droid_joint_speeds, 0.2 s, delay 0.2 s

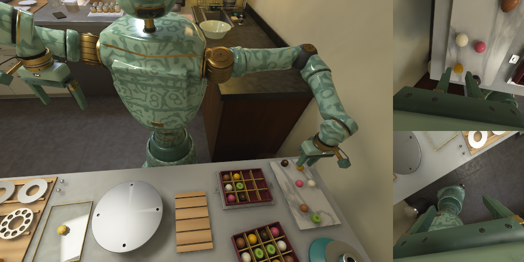R joints 136 52 -93 127 -97 119 -144, 343 -200 284, 0 1 -100, 0 -100 -1, 110. L joints 80 111 -88 99 -111 87 -23, 264 628 55, -1 -1 -100, 26 -97 0, 33. Torso joints 288. Base. Camera 707 243 659, -66 -7 -75, -16 99 4

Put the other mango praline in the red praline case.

[0.00, 0.01, 0.00, 0.01, 0.00, 0.00, 0.00, 0.00, -0.01, -0.03, -0.10, -0.02, 0.03, -0.13, 0.06, 0.70, 0.000, 0.000, 0.000, 0.00]
